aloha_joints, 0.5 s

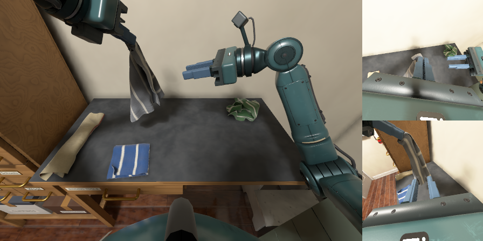R joints 51 23 -23 108 82 -72 -20, 496 -22 1120, 29 91 -31, 96 -29 4, 25. L joints 125 51 -91 118 -98 64 -130, 491 121 1203, 74 -34 -58, -42 -91 -1, 3. Torso joints 354. Base. Head 0 42. Camera 113 0 1289, 74 0 -67, 0 -100 0
[2.186, 0.897, -1.595, 2.058, -1.709, 1.120, -2.271, 0.02, 0.882, 0.402, -0.397, 1.892, 1.425, -1.256, -0.345, 0.23, 0.354, 0.000, 0.000, 0.000, 0.001, 0.735]

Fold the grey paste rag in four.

[2.186, 0.897, -1.595, 2.058, -1.709, 1.120, -2.271, 0.04, 0.826, 0.363, -0.546, 2.212, 0.805, -1.223, 0.111, 0.23, 0.354, 0.000, 0.000, 0.000, 0.000, 0.735]
